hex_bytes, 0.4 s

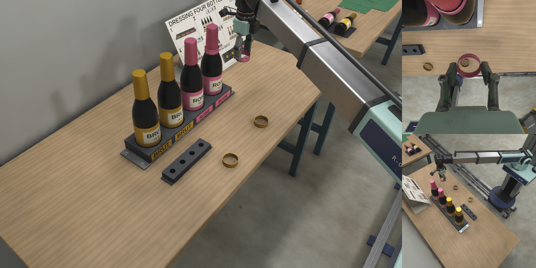R 146 659 1084, 0 100 0, 62 -1 79, 52. Camera 911, 0 70 71, 100 0 0

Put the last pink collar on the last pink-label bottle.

A605254DA8008008007EC
